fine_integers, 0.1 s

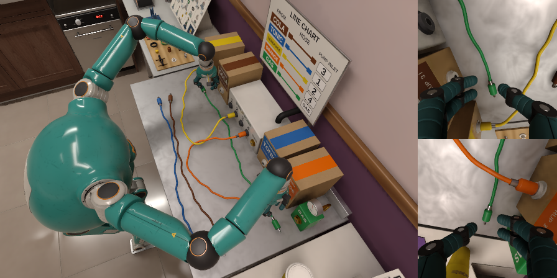R 584 -410 105, 7 -19 -98, 95 31 0, 30, tips 0 -24 145, 12 23 147, -12 23 147. L 577 228 105, 7 16 -98, -96 28 -3, 30, tips 0 24 145, 12 -23 146, -12 -23 146. Base. Camera 263 -603 995, 20 51 -83, 93 -36 0
58409,-41044,10502,17467,24010,-1756,2954,0,-2395,14515,1151,2262,14681,-1152,2276,14689,57690,22750,10494,-17954,23796,1299,3008,0,2440,14501,1152,-2277,14594,-1151,-2279,14630,0,0,0

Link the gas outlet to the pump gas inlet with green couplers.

58999,-41791,9616,19220,22662,-1985,2895,0,-2371,14516,1151,2165,14600,-1152,2214,14642,58085,25994,9701,-19693,22451,1781,3013,0,2423,14499,1151,-2287,14588,-1151,-2239,14621,-4,2,-1
